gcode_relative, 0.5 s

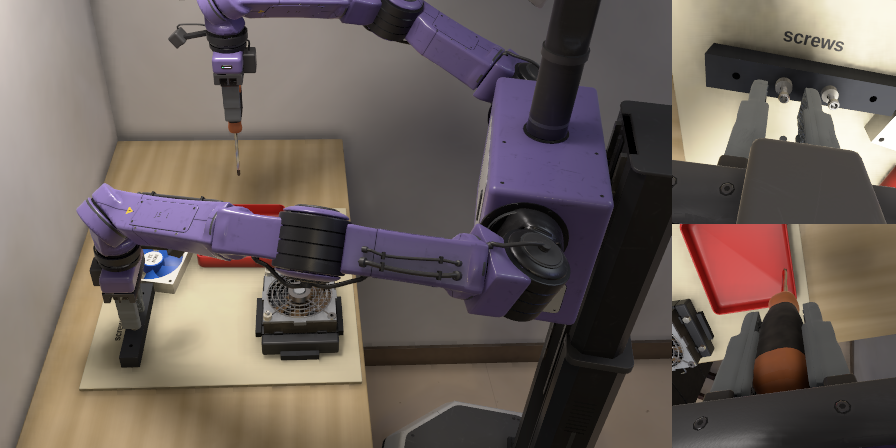R 586 -96 264, -1 1 -100, 24 -97 -1, 30. L 663 249 66, 0 0 -100, 25 -97 0, 26. Camera 187 992 948, 14 -76 -64, -98 -20 2

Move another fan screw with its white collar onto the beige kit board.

T1 G91 G1 X0.0 Y0.0 Z0.0 A0.0 B0.0 C0.0 S20.2
T2 G91 G1 X-67.2 Y-49.0 Z47.6
